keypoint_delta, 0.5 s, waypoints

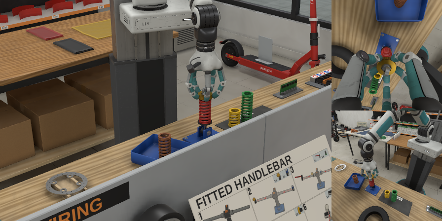R 112 710 1638, 0 100 0, -9 0 100, 43, tips 0 -31 146, 28 -9 147, 17 23 147, -17 24 147, -28 -9 147. Camera 878, -1 42 91, 100 2 0

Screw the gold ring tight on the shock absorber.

R501501499487499519512499482t500528486i467511479m480473479r520472479l533511479
